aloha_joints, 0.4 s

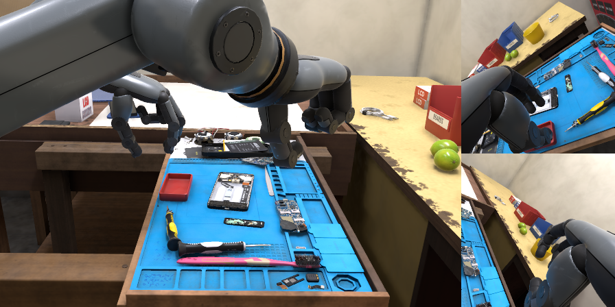R joints 33 63 -13 89 77 -48 -10, 715 -373 197, 40 17 -90, 83 36 43, 17, tips 17 23 107, 26 70 109, 6 44 75, -13 41 66. L joints 116 26 -109 81 -104 45 -99, 601 -117 120, 14 -2 -99, -97 21 -14, 33, tips 16 -22 123, 26 -72 125, 6 -72 125, -13 -40 66. Torso joints 496. Camera 451 -746 353, 39 85 -36, 91 -40 3
[2.027, 0.460, -1.910, 1.411, -1.817, 0.792, -1.736, 0.35, 0.016, -0.022, 0.123, 0.026, -0.072, 0.125, 0.006, -0.072, 0.125, -0.013, -0.040, 0.066, 0.581, 1.099, -0.223, 1.558, 1.346, -0.831, -0.168, 0.18, 0.017, 0.023, 0.107, 0.026, 0.070, 0.109, 0.006, 0.044, 0.075, -0.013, 0.041, 0.066, 0.496]

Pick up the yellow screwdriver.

[1.903, 0.208, -1.847, 1.071, -1.696, 0.840, -1.904, 0.35, 0.016, -0.022, 0.123, 0.026, -0.072, 0.125, 0.006, -0.071, 0.125, -0.013, -0.040, 0.067, 0.601, 1.095, -0.206, 1.512, 1.417, -0.853, -0.264, 0.18, 0.017, 0.023, 0.107, 0.026, 0.069, 0.109, 0.006, 0.044, 0.074, -0.013, 0.041, 0.066, 0.496]
